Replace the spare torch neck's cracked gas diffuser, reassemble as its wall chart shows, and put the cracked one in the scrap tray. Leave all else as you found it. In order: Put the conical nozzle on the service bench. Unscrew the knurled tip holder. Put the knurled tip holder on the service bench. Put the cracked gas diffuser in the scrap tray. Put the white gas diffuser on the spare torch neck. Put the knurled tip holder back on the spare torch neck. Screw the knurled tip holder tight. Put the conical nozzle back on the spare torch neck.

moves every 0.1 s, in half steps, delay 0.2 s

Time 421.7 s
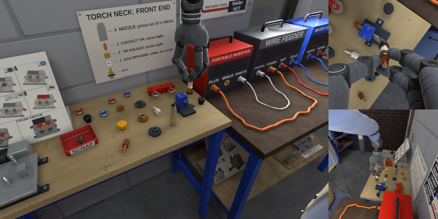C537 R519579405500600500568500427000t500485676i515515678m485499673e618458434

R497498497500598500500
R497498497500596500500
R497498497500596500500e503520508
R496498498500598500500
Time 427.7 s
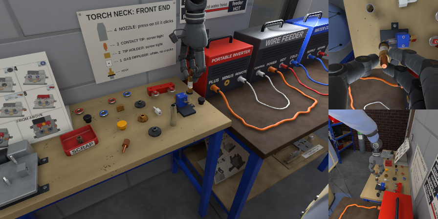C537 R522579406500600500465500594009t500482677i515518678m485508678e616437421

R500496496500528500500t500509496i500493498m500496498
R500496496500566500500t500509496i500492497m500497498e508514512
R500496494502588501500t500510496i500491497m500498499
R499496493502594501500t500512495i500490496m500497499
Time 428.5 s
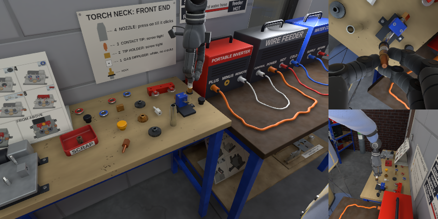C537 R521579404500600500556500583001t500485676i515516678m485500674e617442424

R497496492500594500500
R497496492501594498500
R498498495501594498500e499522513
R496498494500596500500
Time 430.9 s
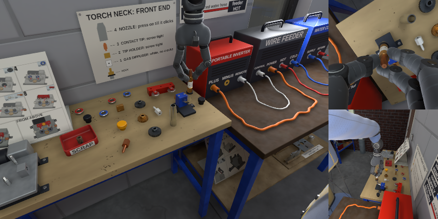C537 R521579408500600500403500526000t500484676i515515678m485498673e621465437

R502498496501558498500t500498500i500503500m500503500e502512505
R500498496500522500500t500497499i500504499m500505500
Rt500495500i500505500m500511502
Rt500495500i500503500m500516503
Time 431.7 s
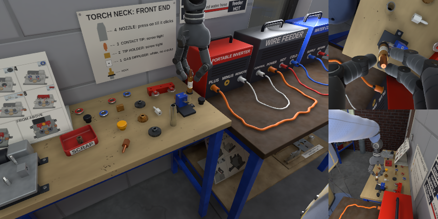C537 R521579407500600500416500555019t500477676i515521678m485517677e621467438

R494496498500406500500e496488494
R494496498500408500500m500501500
R493496497500408500500e496486494
R493498495500404500500e494486493
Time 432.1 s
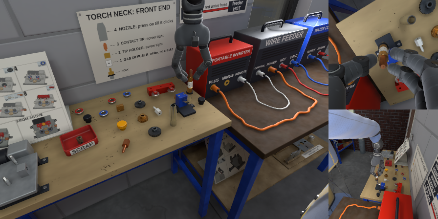C537 R520579407500600500401500489020t500478676i515521678m485519678e620463436

R494498493500404500500e495490496
R497498492500404500500e496488494
R497498492500404500500
R497496492500404500500e496486494
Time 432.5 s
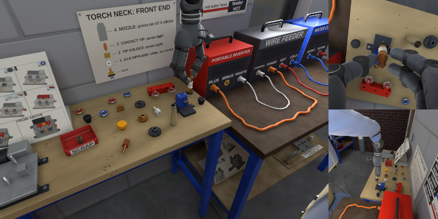C537 R519579407500600500434500425020t500478676i515521678m485520678e618460434

R498496490500402500500
R499498491500402500500e499486493
R501498492500404500500e501486492
R499496491499404502500e501486492
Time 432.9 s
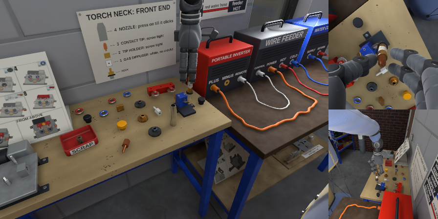C537 R519579405500600500502500400020t500478676i515521678m485520678e617456433

R501496492500404500500e500486494
R503496493500404500500e500486494
R504498491500404500500e503486493
R505498493500404500500e503488493
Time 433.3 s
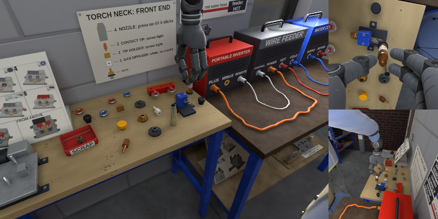C537 R519579404500600500569500427020t500478676i515521678m485520678e616452430

R506498496500404500500e505488493
R505496498500404500500
R506498496500404500500e505486493
R505498498500406500500
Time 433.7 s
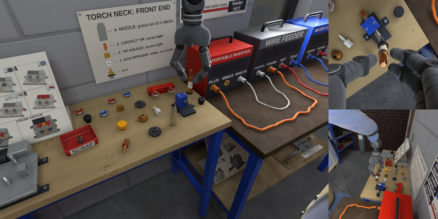C537 R520579404500600500600500492020t500478676i515521678m485520678e617448428

R504496500500408500500e506486492
R504496500498408499500
R504496502498408499500e504486491
R503498503500408500500t500504500i500496500m500496500
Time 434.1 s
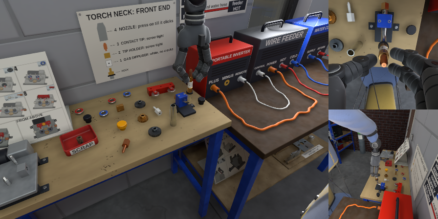C537 R521579404500600500580500560020t500478676i515521678m485520678e617444426

R501498503500408500500
R502498501500408500500t500504500e499486491
R501496503500408500500t500504500i500496500m500496500
R498496504500406500500t500504500i500499500m500496500e498484490
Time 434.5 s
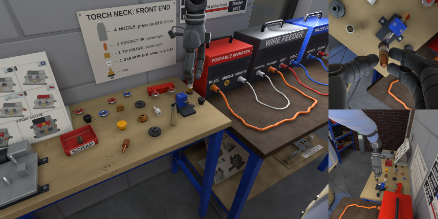C537 R522579405500600500522500597013t500482676i515517678m485517678e617441423

R498498504500416500500t500499500i500501500m500496500
R498498499500450500500t500499500i500501500m500496500
R500498500m500496500
Rm500496500
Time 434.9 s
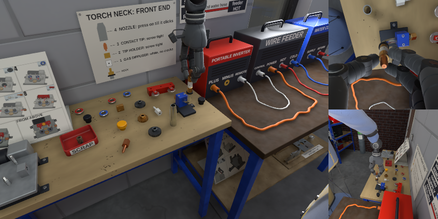C537 R522579406500600500466500594011t500482677i515518678m485512678e616438421

Rm500496500
Rt500506498i500496499m500497499
R500498494500524500500t500514494i500490496m500493496e512530523
R499498491500562500500t500520491i500484494m500488494e518548536
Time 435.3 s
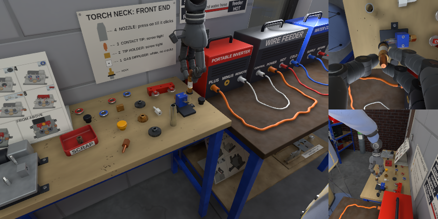C537 R522579406500600500466500594008t500482677i515518678m485508678e616438421

R500498494500586500500t500519491m500489494e512540529
R499496493502592501500i500484494
R497496492502592501500
R499498493500592500500m500496499e502518510
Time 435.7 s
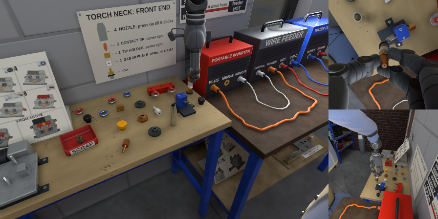C537 R522579405500600500521500598000t500486675i515516677m485499673e618445427

R499498493500594500500
R498496495501594498500i500483494
R498496495501592498500e497520512
R496498494500592500500
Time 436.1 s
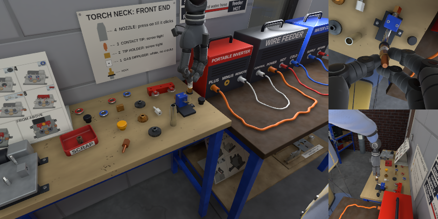C537 R521579404500600500580500560000t500486675i515516678m485498673e618449429

R496498494500596500500e500518511
R496498494500598500500
R498498495500596500500
R498498495500594500500e499518508
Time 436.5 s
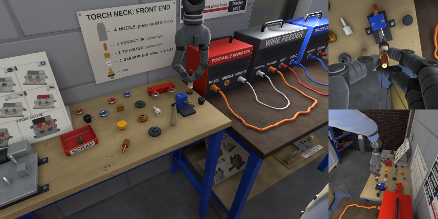C537 R520579404500600500600500493000t500486675i515516678m485498673e618453431

R498498495501582498500
R498498495501570498500e496508505
R500498496500564500500e498498499
R500498496500564500500
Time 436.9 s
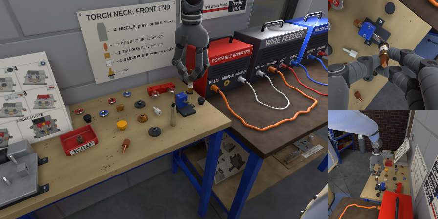C537 R519579405500600500577500436000t500485675i515515678m485498673e617455432

R500498496500562500500
R500498496500562500500e502512505
R500498496500564500500
R500498496500560500500
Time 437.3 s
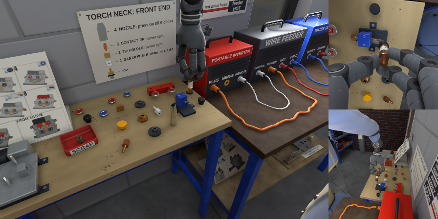C537 R518579405500600500539500408000t500485675i515515678m485498673e617456432

R500498494500536500500
hold
R499498491500504500500
hold
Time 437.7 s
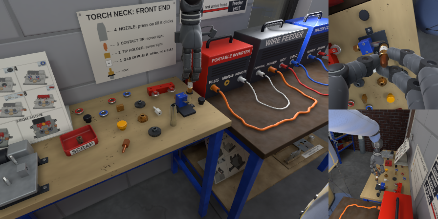C537 R518579406500600500512500401000t500485676i515515678m485498673e617457433

hold
R499498497
hold
hold
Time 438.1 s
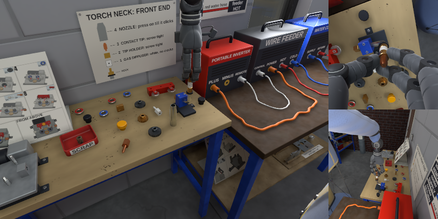C537 R518579406500600500511500401000t500485675i515515678m485498673e617458433

hold
R499498497
hold
Rt500518492i500483492
hold
R499498497500500500500
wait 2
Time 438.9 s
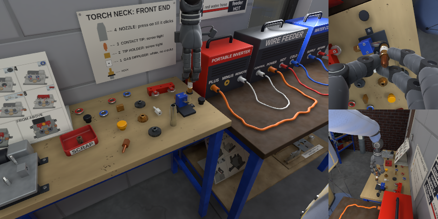C537 R518579406500600500511500401000t500486675i515516678m485498673e617458433

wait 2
R500498494t500510496i500489496m500498499
R499496491t500501500i500499500m500499500
R500496489t500499500i500502500m500501500
Rt500498499i500503500m500503500
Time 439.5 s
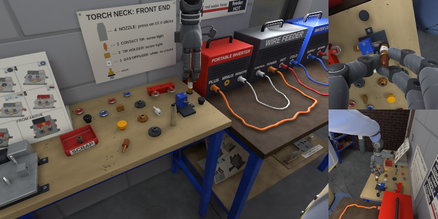C537 R518579406500600500511500401000t500485676i515516678m485498673e617458433

Rt500498499i500504500m500505500
Rt500496499i500506500m500512502
Rt500495500i500504500m500517503
Rt500494500i500501500m500516504
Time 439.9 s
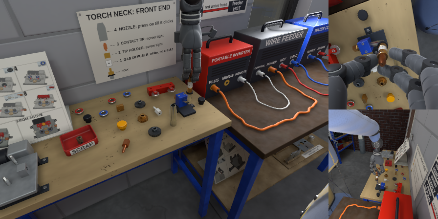C537 R518579405500600500511500401009t500480676i515520678m485503673e617458433

Rm500512503
Rt500500501m500507502
R499496497
R499492497t500502500
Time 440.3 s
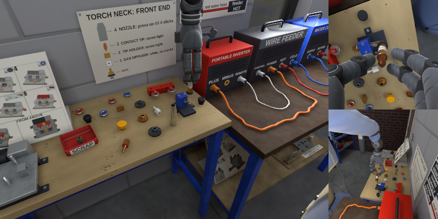C537 R519579405500600500511500401023t500475676i515521678m485519677e617458433

R499482497t500494500i500508500m500509500
R499466497
R498450495500512500500
R493436491500538500500e507470483
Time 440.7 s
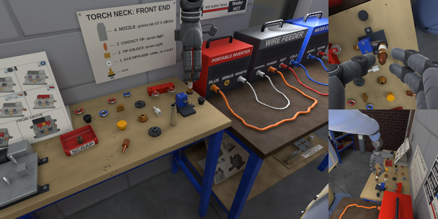C537 R518575405500600500511500401032t500472677i515526678m485526678e618456432

R483440480501560498500e490444467
R468462463501570498500e466458473
R456482451500574500500e452488486
R454506450500578500500
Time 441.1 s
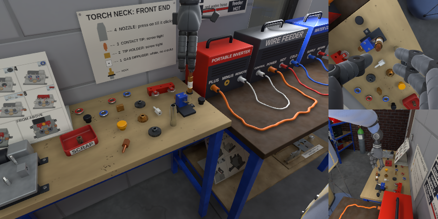C537 R515564401500600500471500404037t500470677i515529678m485529678e616446427

R457526452500580500500
R467550460500574500500e446542514
R480570474500566500500e458552522
R493578486499546502500e472560525
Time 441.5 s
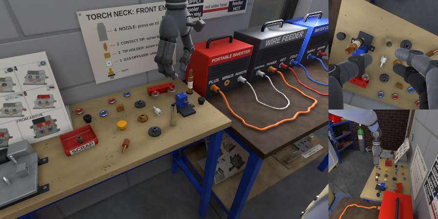C537 R506570392501600500423501436037t500470677i515529678m485529678e603451428

R498578495501520503500e481556525
R501566498e484546517
R502552496500500500500e489538515
R500532496e495526511
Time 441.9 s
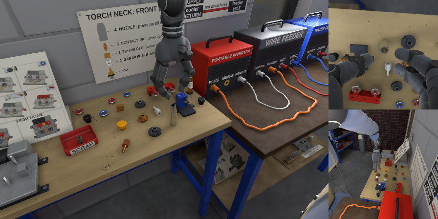C537 R505587390500600500411500454037t500470677i515529678m485529678e597462432

hold
hold
hold
hold
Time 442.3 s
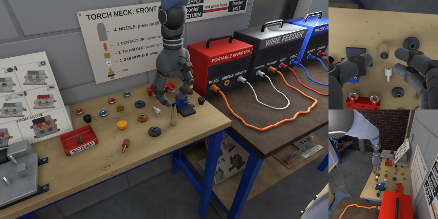C537 R505591390500600500411500454037t500470677i515529678m485529678e596465433

R499518497t500501500
R499538497t500506498i500496499m500497499
R498548499t500502500i500497500m500497500
R500550500t500506498i500496499m500496499
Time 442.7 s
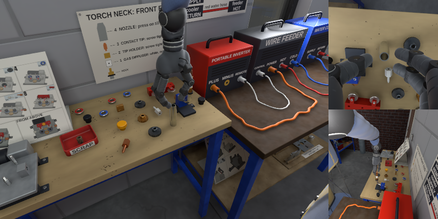C537 R505596390500600500411500454035t500471676i515529678m485529678e594468434

R501542498t500501501i500499501m500499501e493530510
R500532496t500510501i500491501m500491501e493520506
R499520497t500509501i500490501m500490501
R501512498t500505500i500494500m500490500
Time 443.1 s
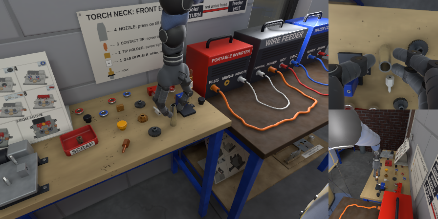C537 R504605390500600500411500454026t500476676i515525678m485525678e592474435

R499504497t500499500i500494500m500499500
Rt500511496i500493497m500493497
Rt500522490i500486494m500487494
Rt500527487i500483492m500482492
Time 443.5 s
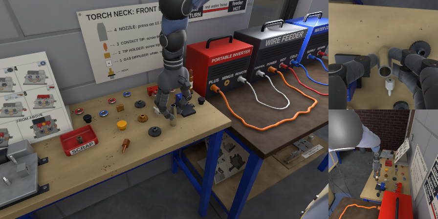C537 R504607390500600500411500454015t500480677i515517678m485518678e591475435

Rt500525488
R501498498t500525488i500481492m500481492
Rt500526487m500479491
hold
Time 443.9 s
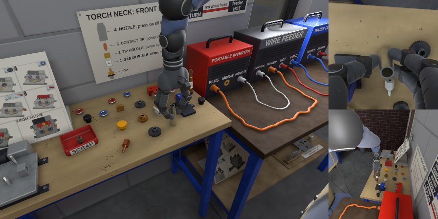C537 R504607390500600500411500454012t500483676i515517678m485518678e591475436

hold
R499478497
R499456497
R500434496499500502500
R500418496e531452489
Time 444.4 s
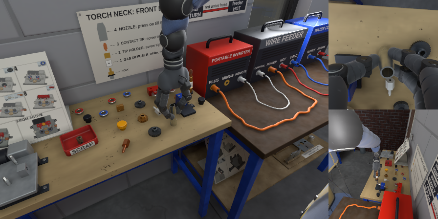C537 R504605391500600500411500454012t500483676i515517678m485518678e593473435

R499402497499500502500e533440484
R499392497e535444484
R499388497499500502500e536446482
R500390500e537444479
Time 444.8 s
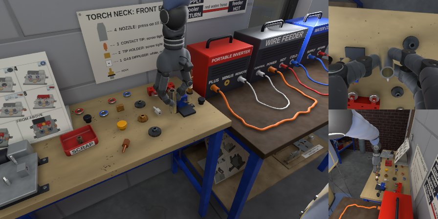C537 R505586390498600499411498454012t500483676i515517678m485518678e600461432

R504390502499500502500e540446478
R511394509e547446476
R533416529497500501500e566436471
R553444549e586454482
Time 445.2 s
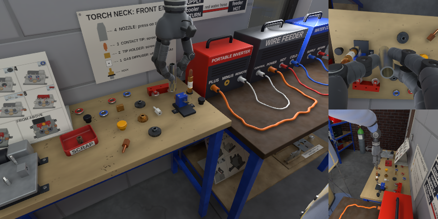C537 R505562391496600499411496454012t500483676i515517678m485518678e610448427

R561470556e584488501
R556492552500500500500e571512511
R538510538500500500500e547516513
R522518520e526516511
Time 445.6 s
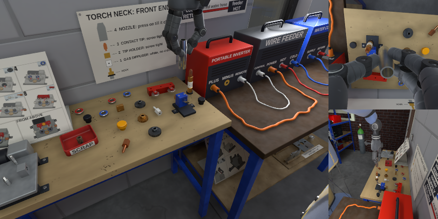C537 R517552402495600498411495454012t500483676i515517678m485518678e627443425

R509512504
hold
hold
hold
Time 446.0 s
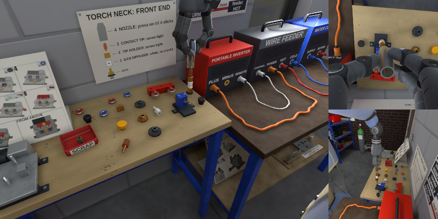C537 R521555406495600497411495454012t500483676i515517678m485518678e630444426

R501504498499500502500
R500514500
R499526497
R497534497
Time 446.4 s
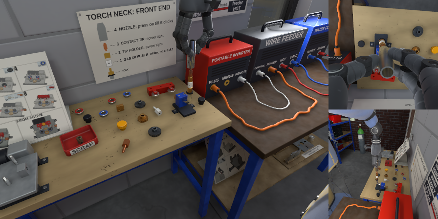C537 R521556406495600497411494454012t500483676i515517678m485518678e631446427

R500538496
R502540496e496522514
R502542496e495522513
R499540497e494526515
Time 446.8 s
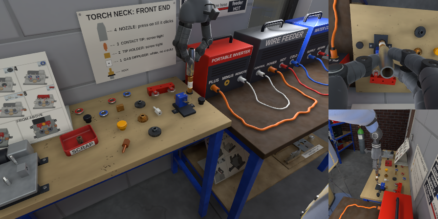C537 R521564406495600497411494454012t500483676i515517678m485518678e629450430

R499538497e496526516
R499534497e496524514
R500526496t500525488e497522512
R502522496e498520510
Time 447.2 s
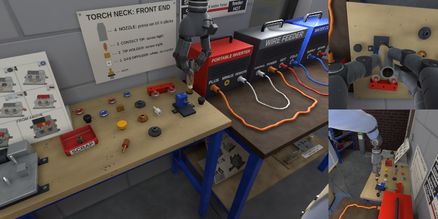C537 R521574406495600497411494454012t500483676i515517678m485518678e627455432

R501518498e501514509
R499520497e499514508
R499518497
R499520497
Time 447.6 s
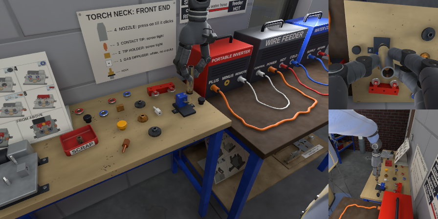C537 R521579406495600497411494454012t500483676i515517678m485518678e625457434

R499522497t500525488i500480491m500478491
R499518497
Rt500526487i500479491m500479491
hold
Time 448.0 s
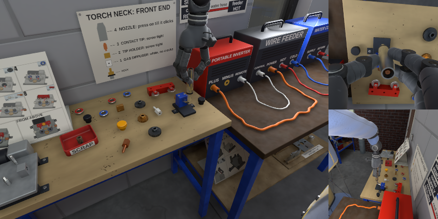C537 R521581406494600497411494454011t500483675i515517677m485518677e625458434

R499510497
R499502497
R499498497
R499494497
R497492497
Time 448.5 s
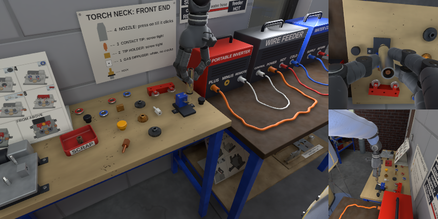C537 R521580406495600497411494454011t500484675i515517677m485518677e625458434

hold
hold
R499496497t500520491i500484494m500484494
Rt500507497i500494498m500494498
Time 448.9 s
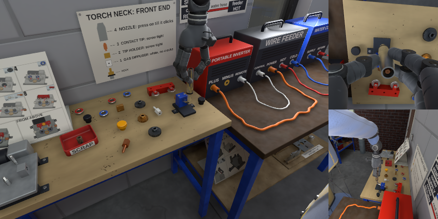C537 R521580406495600497411494454012t500483675i515517678m485519678e625458434

Rt500499500i500501500m500501500
Rt500498500i500502500m500502500
R499492497t500497500i500503500m500503500
R499486497t500501500i500500499m500499500
R500472496t500496500i500504500m500504500
R500458496t500486500i500514500m500512500e513480490
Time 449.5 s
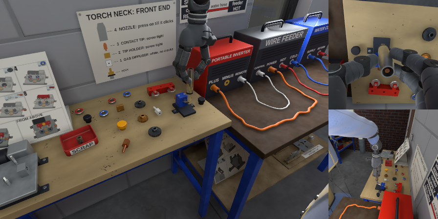C537 R521579406495600497411494454018t500480676i515520678m485521678e626457434

R499442497t500476500i500522500m500520500e513470484
R499430497501500498500t500482501i500517500m500516500e510464481
R499426497502500494500i500509500e501458477
R498428495503500493500e492456473
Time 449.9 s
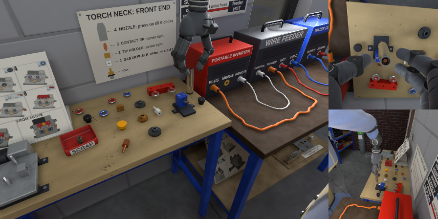C537 R521567406495600498411494454055t500460676i515538678m485537678e628450430

R498438495503500493500
R497452497503500493500
R498474499
hold
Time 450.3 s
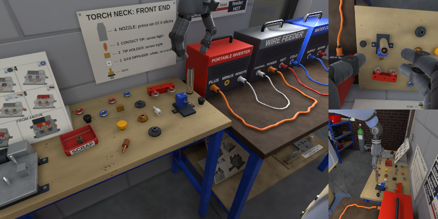C537 R521554406499600500411499454060t500458677i515540678m485540678e626442425

R501498498
hold
hold
hold
hold
